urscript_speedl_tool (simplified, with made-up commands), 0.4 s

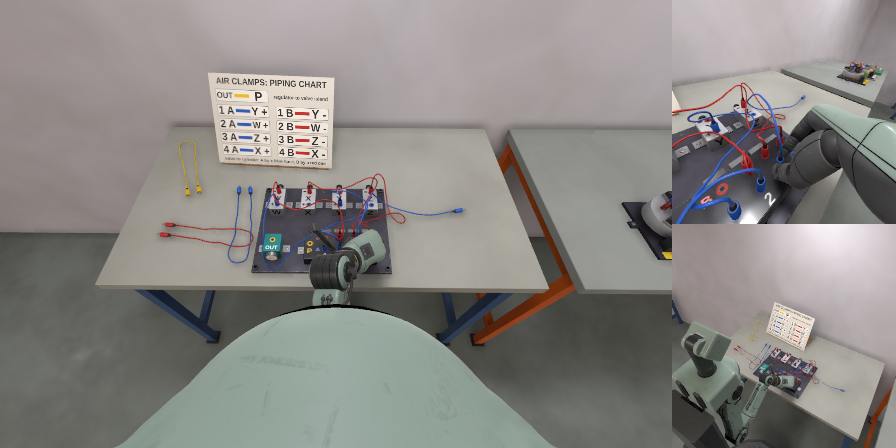R 55 734 422, -17 88 44, 91 -4 42, 2, tips 20 41 149, 22 71 151, 8 53 89, -13 49 80. Base. Head 0 56. Camera 811, 0 83 56, 100 0 0

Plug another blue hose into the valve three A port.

speedl(in_tool([-0.002, -0.001, 0.001, 0.00, 0.00, 0.00]), a=5)
rq_move(255)
set_thumb([0.009, 0.081, -0.036])
set_index([0.014, -0.077, -0.039])
set_middle([0.000, -0.001, -0.013])
set_ring([0.000, 0.000, -0.013])
set_base([0.000, 0.000, 0.000])
set_head([0.00, 0.00])
